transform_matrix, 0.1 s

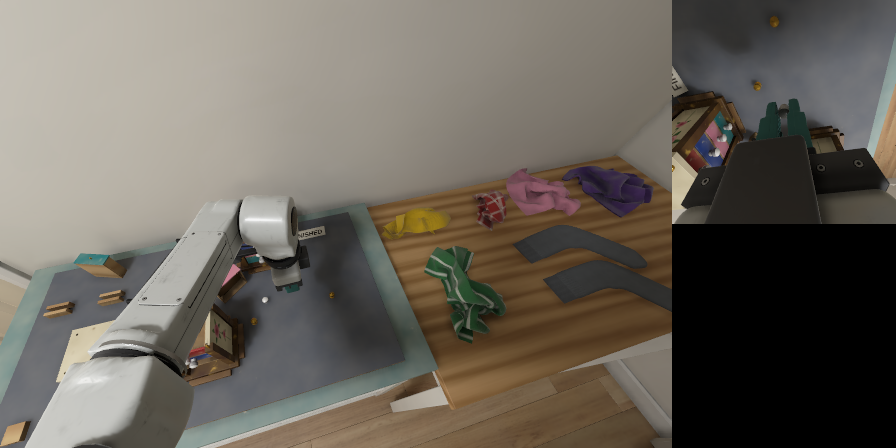R 775 208 140, 0 0 -100, -100 0 0, 13. Base. Camera 514 176 680, 58 -15 -80, -26 -97 0
matrix: 0.003 -1.000 -0.004 0.775 -1.000 -0.003 0.000 0.208 0.000 0.004 -1.000 0.140; gripper: 0.013
base: 0.000 0.000 0.000

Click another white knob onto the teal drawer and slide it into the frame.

gripper: 0.000
base: 0.002 0.006 0.000
